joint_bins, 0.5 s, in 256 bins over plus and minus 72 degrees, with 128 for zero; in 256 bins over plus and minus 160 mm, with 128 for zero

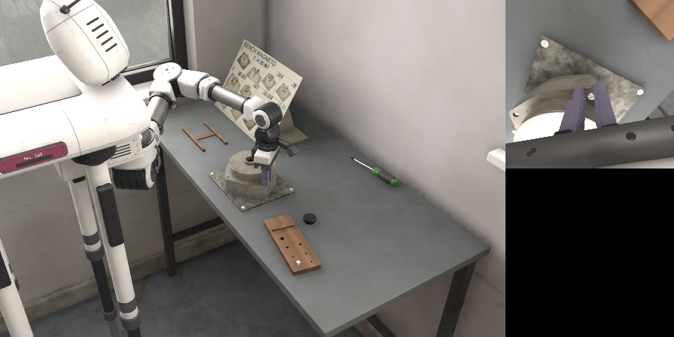R joints -54 105 84 124 74 87 -21, 624 -69 72, 0 1 -100, -77 -64 0, 13. Torso joints 578. Base. Camera -118 -1211 1065, 42 70 -57, 85 -52 0

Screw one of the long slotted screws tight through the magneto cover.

129 122 125 129 131 133 180 1 128 128 128 128
